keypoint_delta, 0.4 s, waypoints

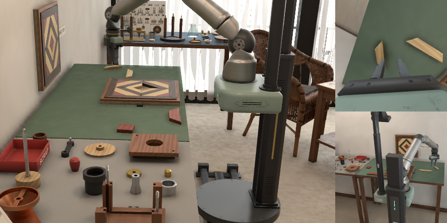R -250 518 2226, 1 100 -1, 57 -1 -82, 35. Base. Camera 569, 1 33 94, 100 -3 0

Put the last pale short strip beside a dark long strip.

R487505533500499501500500501 B500500500
